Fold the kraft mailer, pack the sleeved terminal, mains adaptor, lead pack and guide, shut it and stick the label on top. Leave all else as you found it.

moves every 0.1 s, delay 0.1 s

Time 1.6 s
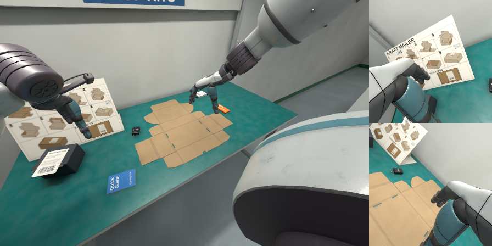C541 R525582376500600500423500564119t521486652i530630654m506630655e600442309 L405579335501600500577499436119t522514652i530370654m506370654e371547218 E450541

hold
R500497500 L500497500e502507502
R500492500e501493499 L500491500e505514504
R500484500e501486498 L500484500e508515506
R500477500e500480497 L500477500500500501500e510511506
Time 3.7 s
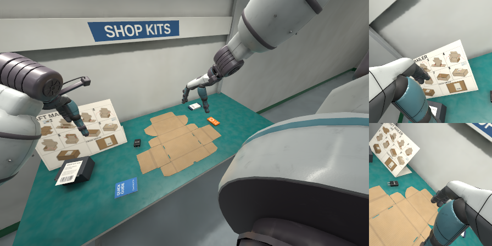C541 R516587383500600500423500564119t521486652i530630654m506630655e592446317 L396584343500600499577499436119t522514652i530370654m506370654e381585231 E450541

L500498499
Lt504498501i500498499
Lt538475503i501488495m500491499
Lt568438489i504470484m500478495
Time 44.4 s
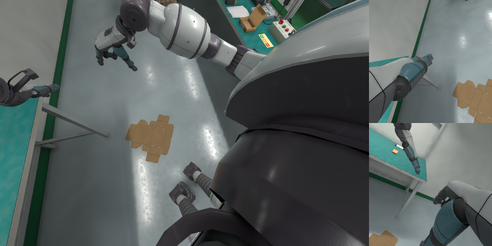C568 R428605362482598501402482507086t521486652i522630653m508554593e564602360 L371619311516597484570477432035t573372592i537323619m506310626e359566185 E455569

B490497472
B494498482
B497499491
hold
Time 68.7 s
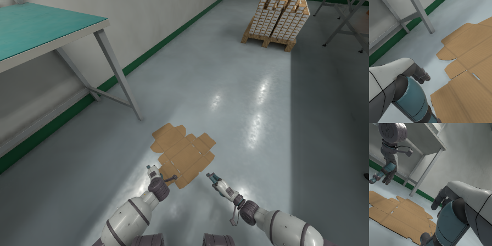C555 R547718287458574552453433558053t525512649i525610652m507560622e642612197 L458727294500600500563500423119t522514652i530373654m506369654e406638187 E500555

Rt497482500m500553520
Rt497492498i503505498m501527502
Rt497497499m500515499
hold
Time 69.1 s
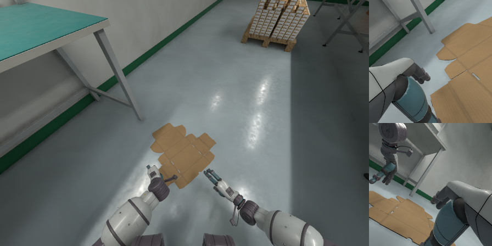C555 R547718287458574552453433558117t522488652i529626655m506623654e642612197 L458727294500600500563500423119t522514652i530373654m506369654e406638187 E500555

hold
hold
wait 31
Rt500505501i500503499m500498500 L502514499
Rt500509501i500499499m500495500 L504527499500499500500
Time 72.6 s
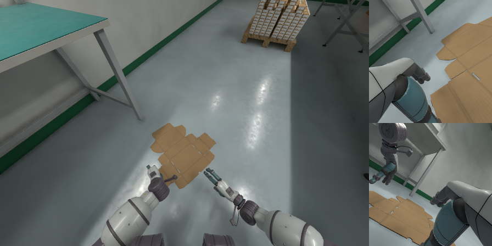C555 R547718287458574552453433558119t521486652i530624655m506630654e642612197 L458727294500600500563500423119t522514652i530373654m506369654e406638187 E500555

Rt500511501i500496499m500491500 L505533498500498500500
Rt500511500i500494499m500490500 L504530499e513506506
Rt500511500i500495498m500489500 L503522499e507503506
Rt500511500i500494499m500489500 L501513500
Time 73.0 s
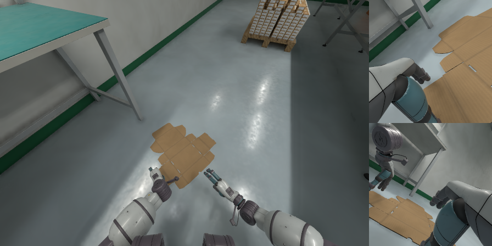C555 R547718287458574552453433558101t522499653i530618655m506621654e642612197 L460740294500600500565500424119t522514652i530373654m506369654e412641188 E500555

Rt500511500i500492500m500489500 L500509500
Rt500511500i500490500m500489500 L499508500
Rt500511500i500489500m500489500 L500505500
Rt500503500i500489500m500489500
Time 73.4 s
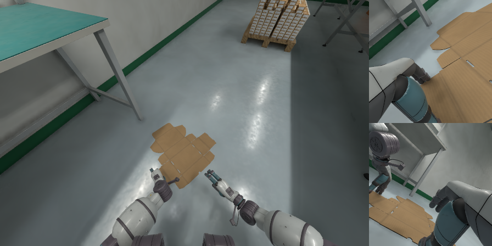C555 R547718287458574552453433558076t522512653i530609655m506607654e642612197 L460745294500600500565500424119t522514652i530373654m506369654e413641189 E500555

Rt500502500i500495500m500495500 Li500497499
Rt500502500i500495500m500495500 Li500496498
Ri500496500
Rt500499500i500499500m500500501
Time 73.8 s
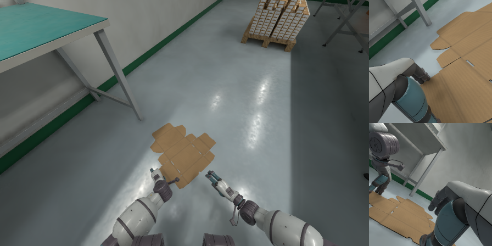C555 R547718287458574552453433558061t522517653i530599655m506598654e642612198 L460745294500600500565500424119t521514652i530372654m506369654e413641190 E500555

Rt500506500i500495500m500498500 Lt500499500i501495498
Rt500501500i500499500m500499500 Li501494498
Rt500504500i500497500m500498500 Lt501499501
Rt500499500i500501500m500501500 Li501494498m500501501
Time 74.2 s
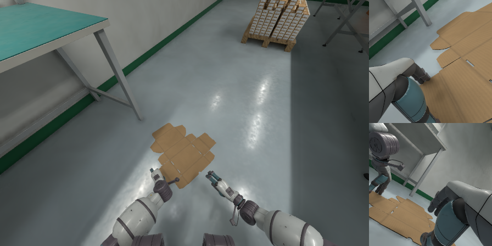C555 R547718287458574552453433558054t522521653i529595655m506595654e642612198 L460745294500600500565500424119t521514652i530371654m506369654e413641189 E500555

Rm500501500 Li500497499
Lt501500500i500501500
L500502500
L500504500
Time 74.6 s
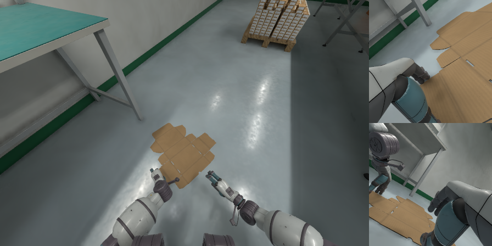C555 R547718287458574552453433558055t522520653i529596655m506596655e642612198 L460745294500600500565500424119t521514652i530370653m506369655e414641190 E500555

L500504500m500501500
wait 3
Lt501498500
Lt501498501
Lt501497501
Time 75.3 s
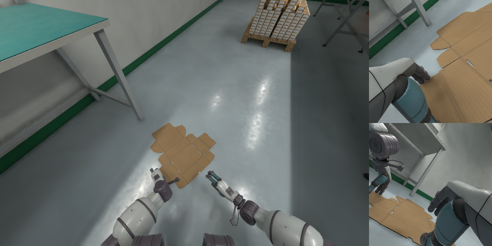C555 R547718287458574552453433558056t522520653i529596655m506596655e642612198 L460745294500600500565500424119t521515651i530370653m505370654e414642190 E500555

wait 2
Lm501501500
hold
Lt502497501
Li500502501
Lt502496501m501501501
Li499501501
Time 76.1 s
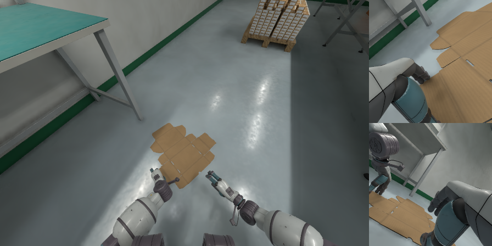C555 R547718287458574552453433558056t522520653i529596655m506596655e642612198 L460745294500600500565500424119t522515651i530370653m506369654e414642190 E500555

Lt501494502i499503501m501502501
L500503500t500489502i500507501m500505500
L500502500t500487502i500509501m500508500
L500501500t500484501i500510500m500511500
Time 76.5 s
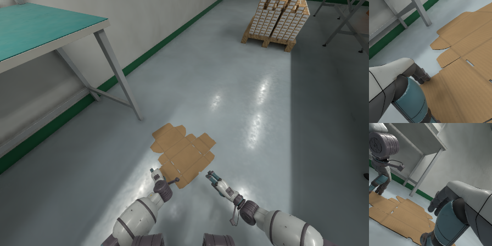C555 R547718287458574552453433558056t522520653i529596655m506596655e642612198 L460745294500600500565500424118t521511652i530375655m506371654e414642190 E500555

L500502499t500485500m500512500
Lt500493501i500501500m500501500
Lt500494501i500500501m500503500
Lt500490502i500504502m500506501
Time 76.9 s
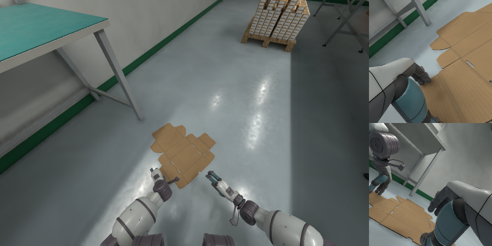C555 R547718287458574552453433558056t522520653i529596655m506596655e642612198 L460744294501600500565499424102t521500653i530381655m506375654e413641190 E500555

L500503499t500485502i500507502m500507501
hold
hold
L500504498
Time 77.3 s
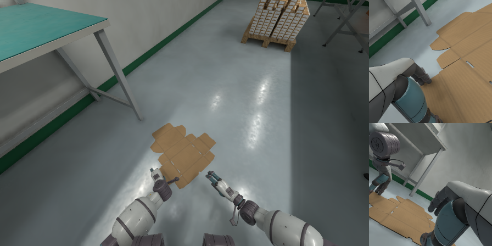C555 R547718287458574552453433558056t522520653i529596655m506596655e642612198 L460744294501600499565499424095t521495654i529383656m505375655e413641190 E500555

L500504498
Li500504500
L500504498
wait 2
R501505511497499497500t500502500i500498500m500498500 L501493499t501493500
R503510523494499495500t500506500i500494500m500494500 L506484502501502501500t501499500i500499500m500506500e496499500
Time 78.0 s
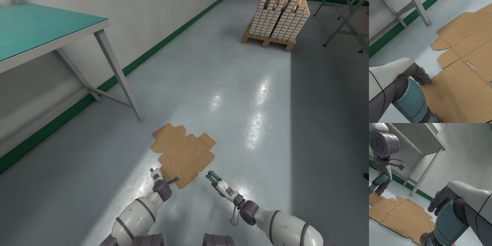C555 R547718287458574552453433558056t522520653i529596655m506596655e642612198 L460744294501600499565499424092t521493655i529386656m505375655e413641190 E500555

R504512530493500494500t500509500i500491500m500491500 L521485515501509501500t500513499i500493499m500499500e499502513
R504512528492500494500t500511500i500490500m500490500 L536494528501516501500t500519498i500490498m500496499e506506528
R503512528492499493500t500511500i500489500m500489500 L544499535501519501500t500516499m500496500e511508536
R504512528493499493500i500495500m500495500 L545499536501520501500e511506537
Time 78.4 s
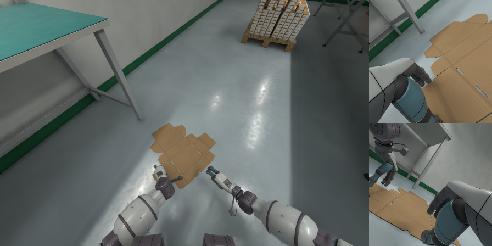C555 R549724299464583543447444564035t522530653i529585655m506586655e641614206 L470739302500600501552501415103t522502654i529379655m505378654e415643198 E500555

R504512528493500494500t500503500i500496500m500495500 L546498535501520500500e511505538
R504512528493500494500i500498500m500499500 L547498535501520500500e512504539
R502512524493499494500t500508498i500492498m500496499 L546499535501520500500e512502541
R500512519494499495500t499500500i500499500m500499500 L543501533501519499500e513501540
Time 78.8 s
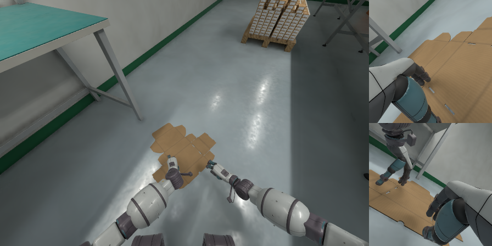C555 R550729310472590534442456569024t522535653i529579655m506580655e638616215 L490739316498600502525503403111t522508654i529377654m505376655e420645215 E500555

R498512513496500496500t500506498i500496499m500497499 L529507523501513499500e512500528
R496513508497500497500t500498501i500503501m500501500 L514515511500506499500e510501515
R495513506497500497500 L505516503500502499500
R496512505497500498500 L501511501
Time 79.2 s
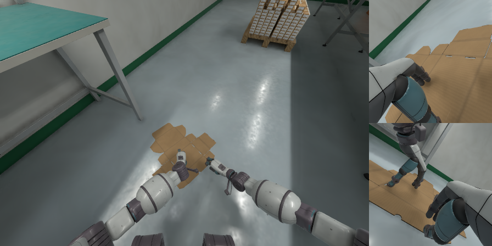C555 R550734315476593529440462571017t522540652i529576654m506578654e635618219 L500742324499600503510503401111t522508654i529377654m505376655e424645223 E500555

R497507503 L500506500
Lt500499500
hold
R500501500500500499500 L499503498t501499500i500501500
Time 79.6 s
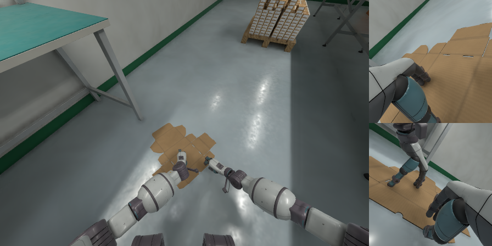C555 R548737316477594526439465572022t521537653i529579655m506580654e633619222 L501744325499600503510503400112t521509653i529377654m505376655e425645224 E500555

Lt501494502i500504501m500502500
Lt501490502i500506501m500504500
R501500500501500501500 L499503499t501492502i500504501m500503500
R503502501505501505500
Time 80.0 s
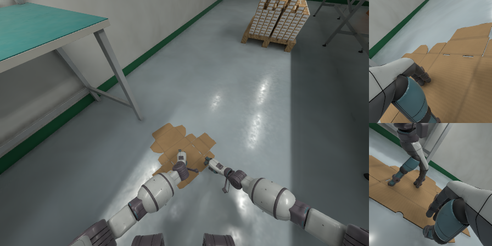C555 R548738316478594526439466572022t522537653i529579655m506580654e633620221 L501744325500600502509502400108t521508653i529381655m505377655e425645224 E500555

R505503502510501509500 Lt501495501i500498500
R506504501513500511500e497500515 Lt501496501m501500500
R507504501514500512500e491505513 Lt501497501i500497500m500499500
R506505501514500512500e485510509 Lt500498501
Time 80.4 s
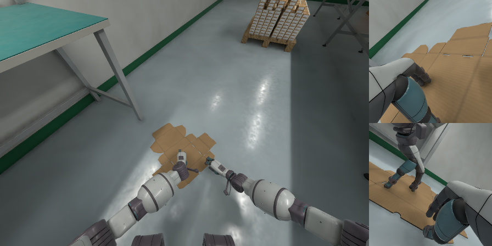C555 R550738317469587538444451567022t522537653i529579655m506580654e633619225 L501744325500600502509502400107t521508653i529381656m506379655e425645224 E500555

R504505502512500510500e481513506
R502506502508500506500e484511504 Lt500494501i500502500m500501500
R500507501e489507503 Lt501490502i500505501m500502500
R499507502e493505503 Lt501486502i500507501m500504500
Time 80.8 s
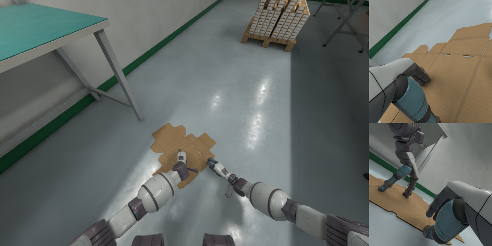C555 R551740318457575551452433557022t522537653i529579655m506580654e626624228 L501744325500600502510502400109t521508654i529379656m506378655e425645224 E500555

R498506502e494504503 Lt501488502i500504500m500503500
R499505501 Lt501491502i500500499m500501501
Rt500498500 Lt501494501i500496499m500498500
Rt500496500 Lt501496501i500495500
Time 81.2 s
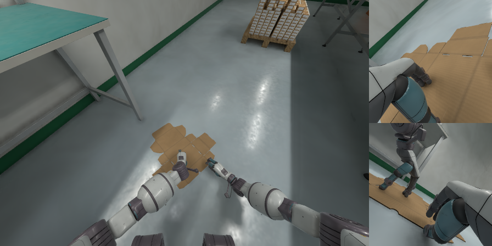C555 R551742318457574551452433557019t522540653i529579655m506580654e624625229 L501744324500600502509502400102t521506654i529384656m506381655e425645224 E500555

Rt499495501 Lt501497501i500496500m500497500
R499502501t499495501 Lt501501500i500495499m500497500
R498502502t499494501 Lt501501499
R497502504t499494501 Li500498499
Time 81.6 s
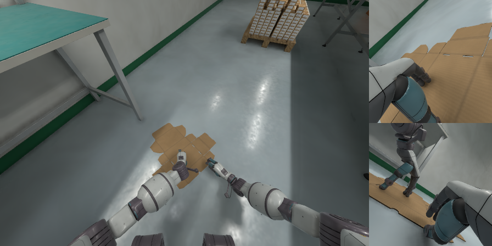C555 R551742318457574551452433557020t522540652i529579655m506580654e624625229 L501744325500600502510502400108t521507654i530379655m506379655e425645224 E500555

R496502505t499493502
R496502505
R496503505
R495503505
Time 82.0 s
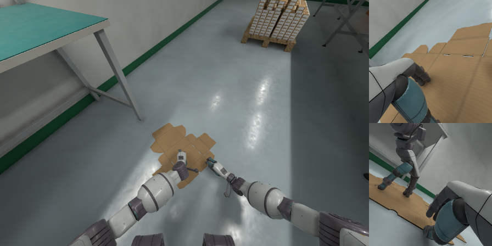C555 R550741320457575551452433557021t521538653i529579655m506580654e624625230 L501744325500600502509502400111t521509652i530377654m506377655e425645224 E500555

Rt500494501 Lt501498501
R498504502
hold
Lt501498501
